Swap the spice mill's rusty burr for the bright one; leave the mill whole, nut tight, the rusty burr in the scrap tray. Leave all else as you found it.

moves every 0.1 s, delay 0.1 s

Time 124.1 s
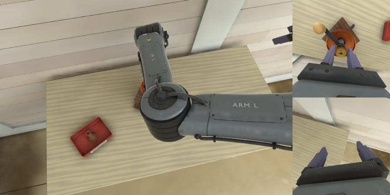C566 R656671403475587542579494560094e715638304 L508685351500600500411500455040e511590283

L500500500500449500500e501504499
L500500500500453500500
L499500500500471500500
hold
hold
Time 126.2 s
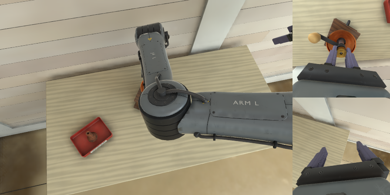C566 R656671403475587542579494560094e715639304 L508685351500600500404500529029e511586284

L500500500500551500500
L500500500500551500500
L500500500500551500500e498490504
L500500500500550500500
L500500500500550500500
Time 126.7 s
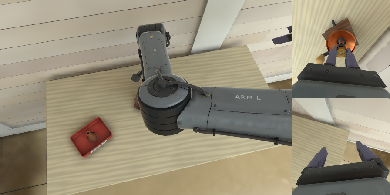C566 R656671403475587542579494560094e715639304 L508685351500600500470500595029e510582285

L500500500500551500500
L500500500500551500500
L500500500500551500500
L500500500500551500500e499489504
L500500499500551500500
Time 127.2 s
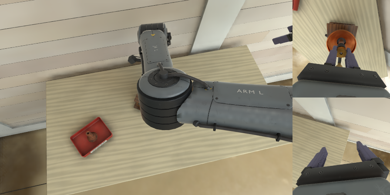C566 R656671403475587542579494560094e715639304 L508685351500600500563500578029e509578288

L500500499500551500500
L500500499500550500500
L500500499500551500500
L500500499500551500500
L500500499500550500500
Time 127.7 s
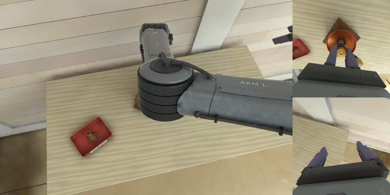C566 R656671403475587542579494560094e715639304 L508685351500600500600500491029e509574290

L500500499500551500500e500489506
L500500499500551500500
L500500499500551500500
L500500499500551500500
L500500499500539500500
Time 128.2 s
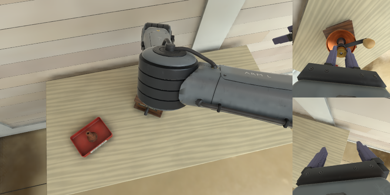C566 R656671403475587542579494560094e715639304 L509685351500600500547500412029e509569293

L500500499500518500500
hold
hold
L500500499500500500511
hold
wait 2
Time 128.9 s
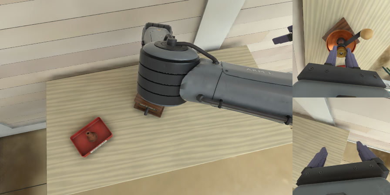C566 R656671403475587542579494560094e715639304 L509685351500600500532500405030e509568293

hold
L500500501
L500500501500496500500
L500500501500478500500
L500500500500458500500
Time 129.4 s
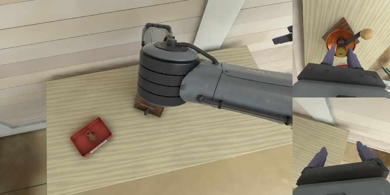C566 R656671403475587542579494560094e715639304 L509685351500600500539500408040e509569293

L500500500500451500500e500506495
Re500499499 L500500500500450500500
L499500500500449500500
L500501499500449500500
L500499501500449500500
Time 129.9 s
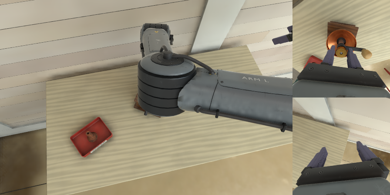C566 R656671403475587542579494560094e716638304 L508685350500600500598500478040e509574290

L500500500500449500500e500505497
L500500500500450500500
L500500500500450500500
L500500500500449500500
L500500500500449500500
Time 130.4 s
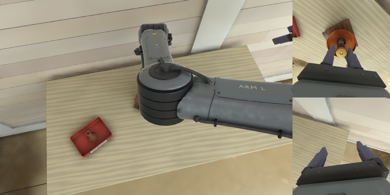C566 R656671403475587542579494560094e716638304 L508685351500600500572500569040e509578287

L500500500500449500500
L500500500500450500500
L500500500500450500500e501505499
L500501500499449500500
L500500500500449500500
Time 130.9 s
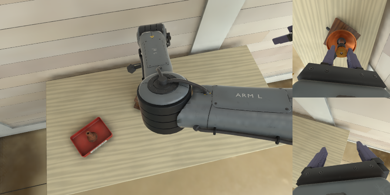C566 R656670403475587542579494560094e715638304 L508685351500600500483500598040e510582285

L501500500500449500500
L500500500500450500500
L500500500500450500500
L500500500500449500500e501505499
L500500500500449500500
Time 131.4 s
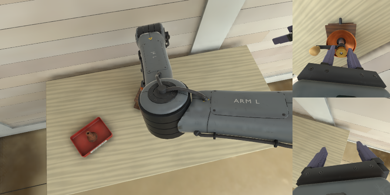C566 R656671403475587542579494560094e715638304 L509685351500600500408500540040e511587284

L500500500500450500500
L500500500500450499500
L500500500500449499500
L500500500500449500500e501504499
L500500500500450500500
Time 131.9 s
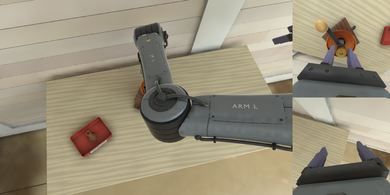C566 R656671403475587542579494560094e715638304 L508685351500600500416500446040e512590283

L500500500500453500500
L500501500500471500500
L500500500500490500500
hold
hold
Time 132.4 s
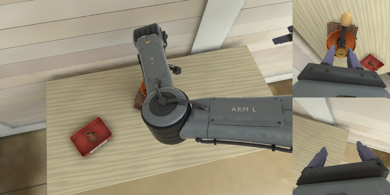C566 R656671403475587542579494560094e716638304 L508685351500600500457500410040e512592282

L500500500500501500460
hold
hold
hold
hold
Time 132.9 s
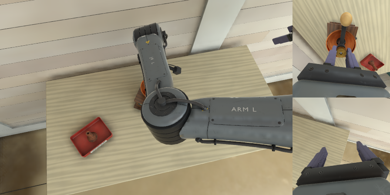C566 R656671403475587542579494560094e716638304 L508685351500600500456500410029e512592282

L500500500
L500500500500503500500
L500500500500522500500
L500500500500541500500
L500500500500549500500
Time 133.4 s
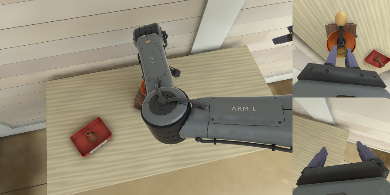C566 R656671403475587542579494560094e715638304 L508685351500600500430500429029e512591282

L500500500500551500500e497490503
L500500500500551500500
L500500500500551500500
L500500500500551500500
L500500500500551500500
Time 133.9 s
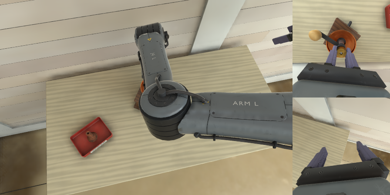C566 R656671403475587542579494560094e716638304 L508685351500600500402500519029e511587284

L500500500500550500500
L500500500500550500500
L500500500500551500500e498490503
L500500500500551500500
L500500500500551500500
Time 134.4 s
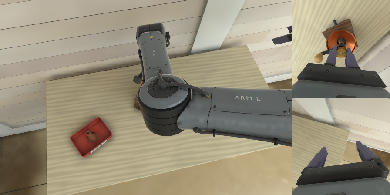C566 R656671403475587542579494560094e716638304 L508685351500600500461500592029e510583285

L500500500500551500500
L500500500500551500500
L500500500500551500500
L500500500500551500500e499490504
L500500500500551500500
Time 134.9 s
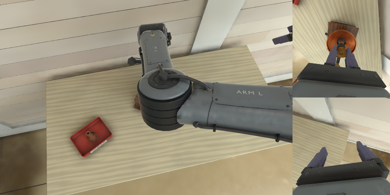C566 R656671403475587542579494560094e715638304 L508685351500600500555500583029e509579287

L500500500500550500500
L500500500500550500500
L500500500500551500500
L500500499500551500500e499489505
L500500499500551500500
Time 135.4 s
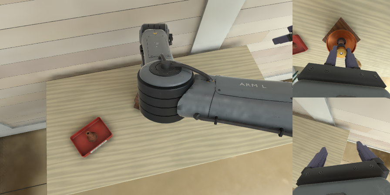C566 R656671403475587542579494560094e716639304 L508685351500600500600500501029e509574290

L500501500500551500500
L500501500500551500500
L500501500500551500500
L500501499500551500500
L500501499500547500500e501489507
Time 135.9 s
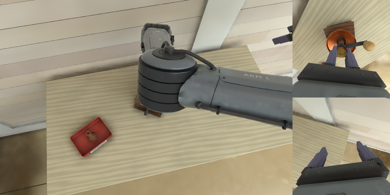C566 R656671403475587542579494560094e716639304 L509685351500600500556500417029e509570292

L500500500500529500500
hold
hold
L500500500500500500500
L500500500500500500511
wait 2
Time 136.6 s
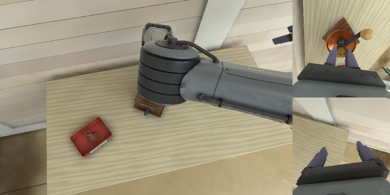C566 R656671403475587542579494560094e716639304 L509685351500600500533500406029e510568294

hold
L500500500500496500500
L500500500500478500500
L500501499500459500500
L500500500500451500500
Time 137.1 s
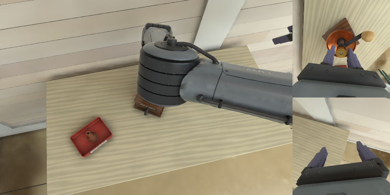C566 R656671403475587542579494560094e716639304 L509685351500600500554500416040e509570292

L500500500500450500500
L500500500500449500500
L499500500500449500500
L500500500500449500500
L500500500500450500500e500505497
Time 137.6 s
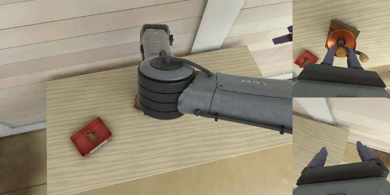C566 R656671403475587542579494560094e716639304 L508685351500600500600500498040e509576289

L500500500500450500500
L500500501500449500500
L500500500500449500500
L500500500500450500500
L500500500500450500500
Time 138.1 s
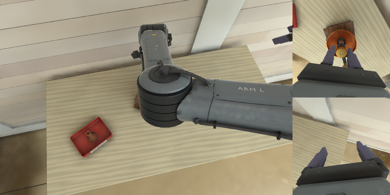C566 R656671403475587542579494560094e716639304 L508685351500600500557500582040e509580287

L500500500500449500500
L500500500500449500500e501505498
L500500500500450500500
L500500500500450500500
L500501499500449500500
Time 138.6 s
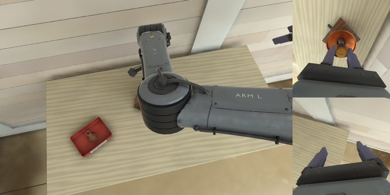C566 R656671403475587542579494560094e715638304 L508685351500600500464500593040e510584285

L500500500500449500500
L500500500500449499500
L500500500500449500500e501504499
L500500500500449500500
L500500501500450500500
